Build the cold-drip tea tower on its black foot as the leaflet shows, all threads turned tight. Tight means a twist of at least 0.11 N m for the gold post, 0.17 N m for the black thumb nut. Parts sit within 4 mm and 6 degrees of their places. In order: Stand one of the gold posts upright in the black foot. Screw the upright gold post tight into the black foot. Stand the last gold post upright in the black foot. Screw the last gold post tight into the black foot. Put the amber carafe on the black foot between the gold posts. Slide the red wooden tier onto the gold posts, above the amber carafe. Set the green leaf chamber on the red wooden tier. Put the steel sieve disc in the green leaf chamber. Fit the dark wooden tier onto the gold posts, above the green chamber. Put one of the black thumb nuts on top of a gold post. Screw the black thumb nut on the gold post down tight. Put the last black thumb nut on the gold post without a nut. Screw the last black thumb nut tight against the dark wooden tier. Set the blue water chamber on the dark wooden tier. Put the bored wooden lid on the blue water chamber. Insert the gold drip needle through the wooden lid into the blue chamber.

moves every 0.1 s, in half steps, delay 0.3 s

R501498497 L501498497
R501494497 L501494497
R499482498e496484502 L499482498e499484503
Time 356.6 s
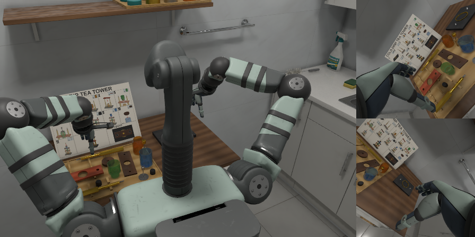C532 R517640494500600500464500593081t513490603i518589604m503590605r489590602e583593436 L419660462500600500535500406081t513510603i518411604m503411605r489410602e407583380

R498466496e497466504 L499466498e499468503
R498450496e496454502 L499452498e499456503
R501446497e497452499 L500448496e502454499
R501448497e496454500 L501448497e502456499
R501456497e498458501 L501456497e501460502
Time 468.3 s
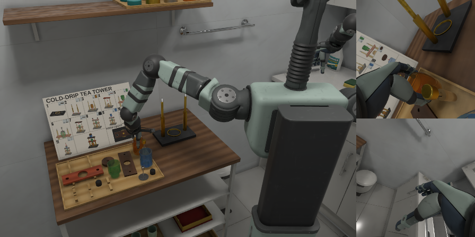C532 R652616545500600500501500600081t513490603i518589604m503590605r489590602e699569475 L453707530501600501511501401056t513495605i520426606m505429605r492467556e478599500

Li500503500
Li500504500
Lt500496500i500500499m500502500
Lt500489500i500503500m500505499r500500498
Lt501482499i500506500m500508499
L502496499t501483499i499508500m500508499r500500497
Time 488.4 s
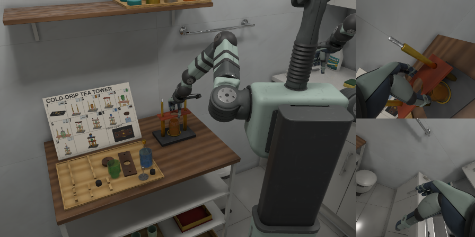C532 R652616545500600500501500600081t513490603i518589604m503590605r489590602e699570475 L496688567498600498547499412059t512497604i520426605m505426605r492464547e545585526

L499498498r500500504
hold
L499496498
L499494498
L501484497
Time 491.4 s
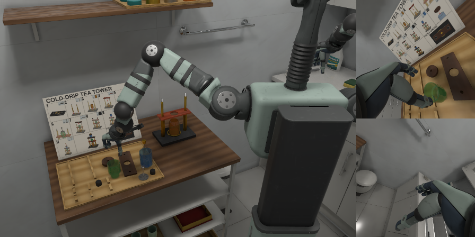C532 R651616544500600500501500600081t513490603i518589604m503590605r489590602e699570475 L433691489500600501577500436068t513501604i520421605m505421605r492466555e478586490

hold
hold
hold
hold
L504498498
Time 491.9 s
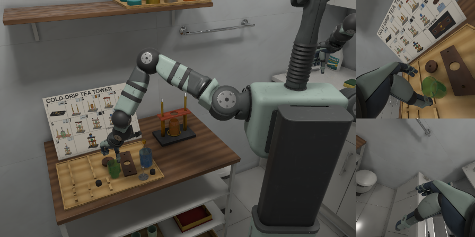C532 R652616545500600500501500600081t513490603i518589604m503590605r489590602e699570475 L431696487499600500577501436068t513501604i520421605m505421605r492466555e475590488

hold
L504498498
hold
hold
L504526498501498497500
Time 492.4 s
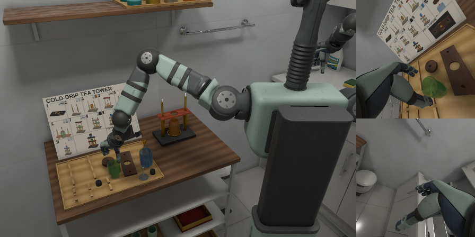C532 R652616545500600500501500600081t513490603i518589604m503590605r489590602e699569475 L432696487499600500577501437068t513501604i520421605m505421605r492466555e475590488

L504550498502498495500
L503554496
L501540497
L502520499
L502506499500500500500
hold
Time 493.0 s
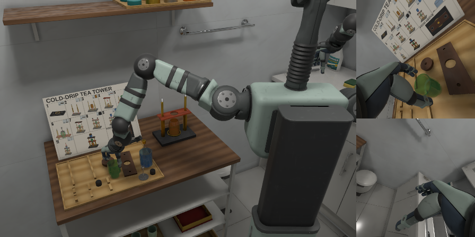C532 R651616545500600500501500600081t513490603i518589604m503590605r489590602e699569475 L432705487502600501578499437068t513501604i520421605m505421605r492466555e471596484

hold
Lt500497500i500502500m500502500
L501498497t500494500i500505500m500505500
Lt500494500i500505500
Lt500494500i500505500m500505500
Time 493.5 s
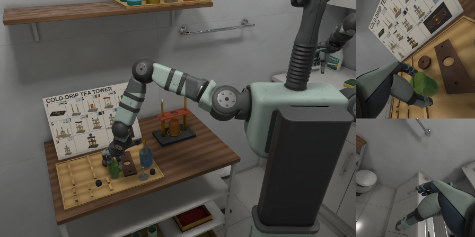C532 R652616545500600500501500600081t513490603i518589604m503590605r489590602e699569475 L432707487502600501578499437068t513501604i520421605m505421605r492466555e471597484

Lt500495500i500505500m500505500
Lt500495500i500505500m500505500
Lt500495500i500505500m500505500
Lt499500500i500499500m500505500
Lt500494500i500502500m500502499
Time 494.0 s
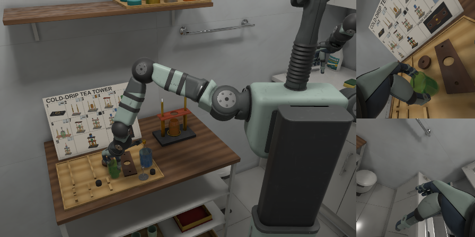C532 R652616545500600500501500600081t513490603i518589604m503590605r489590602e699569475 L432707487502600501578499437051t513492604i520429605m505429605r492466555e471597484

Lt501486499i500506500m500504499r500500498
L502494499t501480497i499509499m500507498
L502482499t501482498r500500498
L503464501t501482497i499510499m500510498r500500498
L510440520500502500500r500500498
L520420546500506500500r500500498
L531410572500512500500
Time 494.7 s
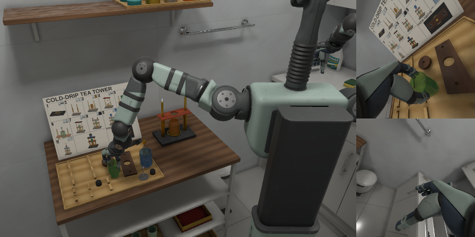C532 R651616545500600500501500600081t513490603i518589604m503590605r489590602e699569475 L432706487502600501578499437048t513490604i520430605m505430605r492466553e471596484

L541414587500514500500t501482498r500500498
L548414592500514500500
L555416589500514500500
L561416586500514500500r500499498
L566416583500514500500
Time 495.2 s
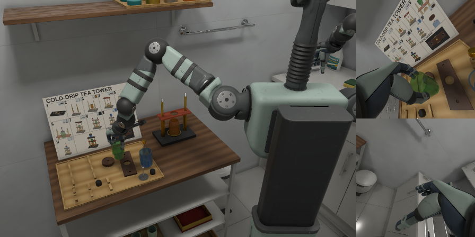C532 R652616545500600500501500600081t513490603i518589604m503590605r489590602e699569475 L439685503502600500572499431048t513490604i520430605m505430605r492466550e488578498

L570418577500514500500
L574420577501514502500
L579424574501514502500r500499499
L585428572500516500500
L593434570502516499500
